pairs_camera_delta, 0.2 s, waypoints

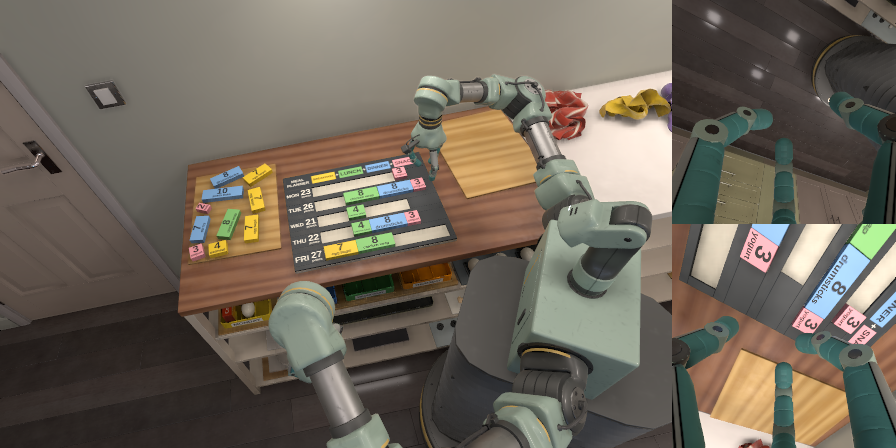R 263 -176 1212, 10 61 79, -19 -77 61, 48, tips 0 -54 147, 18 11 147, -19 10 147. L -21 269 749, 10 61 79, 40 -75 53, 48, tips 0 54 147, 18 -10 146, -18 -10 146. Base. Camera 1041, -10 -61 -79

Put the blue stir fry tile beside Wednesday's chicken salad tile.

R: position x=+1 y=-1 z=+1 grip=+1 thumb thumb_x=+0 thumb_y=+0 thumb_z=-1 index index_x=+0 index_y=+0 index_z=+1 middle middle_x=+0 middle_y=+0 middle_z=+0 | L: position x=+0 y=-1 z=+0 rotation rx=+0.0 ry=+0.0 rz=+0.0 thumb thumb_x=+0 thumb_y=+1 thumb_z=+0 index index_x=+0 index_y=+0 index_z=+0 middle middle_x=+0 middle_y=+0 middle_z=+0 | base forward=+3 left=+15 turn_left=-2.4
